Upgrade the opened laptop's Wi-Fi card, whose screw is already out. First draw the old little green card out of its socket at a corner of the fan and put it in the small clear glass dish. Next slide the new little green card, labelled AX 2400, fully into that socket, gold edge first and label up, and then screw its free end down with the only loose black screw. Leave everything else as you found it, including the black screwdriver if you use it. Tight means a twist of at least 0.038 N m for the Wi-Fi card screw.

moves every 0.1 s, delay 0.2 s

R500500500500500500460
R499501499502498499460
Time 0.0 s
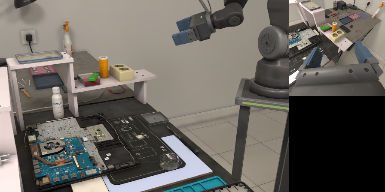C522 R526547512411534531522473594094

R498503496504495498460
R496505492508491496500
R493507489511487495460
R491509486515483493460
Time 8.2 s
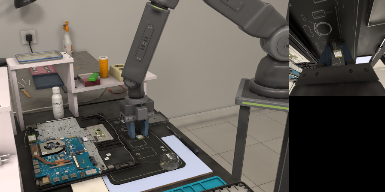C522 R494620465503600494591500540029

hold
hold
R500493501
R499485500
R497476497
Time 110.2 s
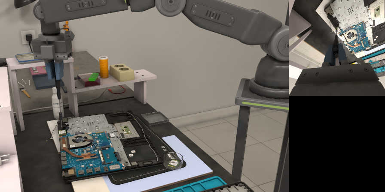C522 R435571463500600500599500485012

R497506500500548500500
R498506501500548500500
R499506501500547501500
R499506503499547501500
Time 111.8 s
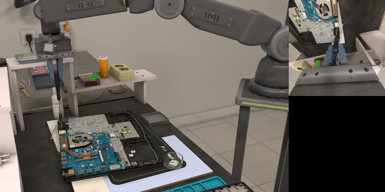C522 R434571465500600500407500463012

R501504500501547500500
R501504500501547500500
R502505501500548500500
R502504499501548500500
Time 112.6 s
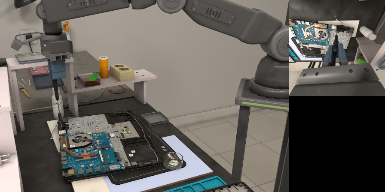C522 R436571464499600499450500586012

R499504501500503499500
hold
hold
hold
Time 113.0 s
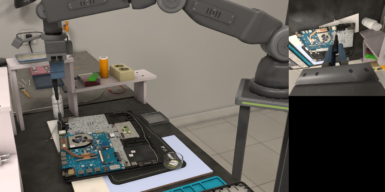C522 R436571464499600499467501594012

R500497500
R501495500501497500500
R500495500501478500500
R499498502500457500500
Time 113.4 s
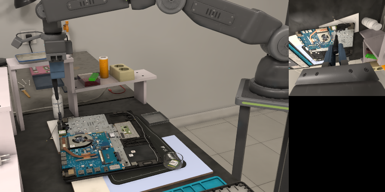C522 R436571464500600499467501594012

R498500502500446500500
R498500501500445500500
R498500500500444500500
R498499500500444500500
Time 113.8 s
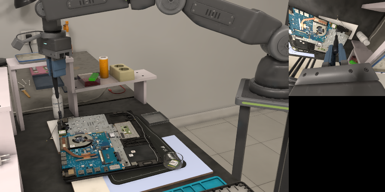C522 R435570465500600500419500559012

R499500501500444501500
R499500501500444501500
R497500500500444500500
R498500498501444500500
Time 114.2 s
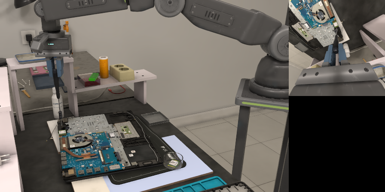C522 R435570465500600500400500493012

R499500497501444500500
R498499498500444500500
R499500498500444500500
R500500498500444500500
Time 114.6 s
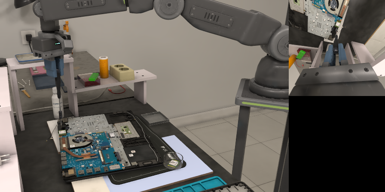C522 R434570465500600500444500417012

R500499497501444500500
R501501497501444500500
R501500498500444500500
R501500499500444500500
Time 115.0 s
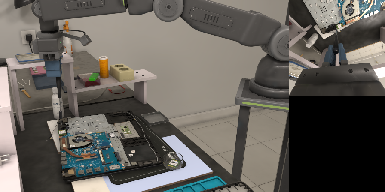C522 R434570463500600500520500402012

R501500500500444500500
R501500499500444500500
R502499500500444500500
R502500500500443500500
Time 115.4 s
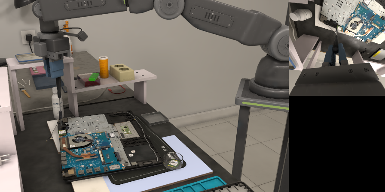C522 R434570463500600500585500447012

R502500500500443500500
R502500499501444500500
R503500500501444501500
R503500502500444501500
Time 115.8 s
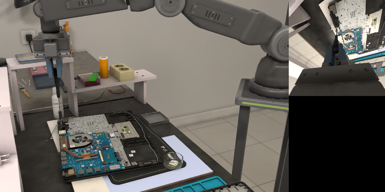C522 R435570463500600500597500525012

R502499502500444500500
R501500502500448500500
R500501502500466500500
hold
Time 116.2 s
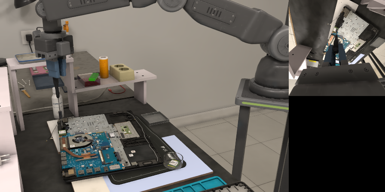C522 R436570463499600500550500587012

R500501500
R500500500500500500500
hold
R500500500
hold
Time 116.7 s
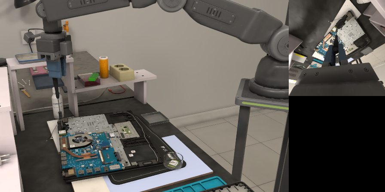C522 R436570464499600500531501595012

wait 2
R499501499
R499503499
hold
R500503500
hold
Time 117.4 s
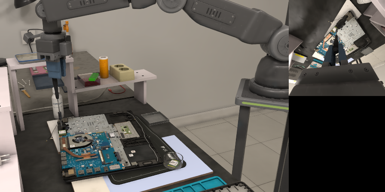C522 R436571464499600500531501595012

hold
hold
R500501500500503500500
R500502499500518500500
R500503498500535500500
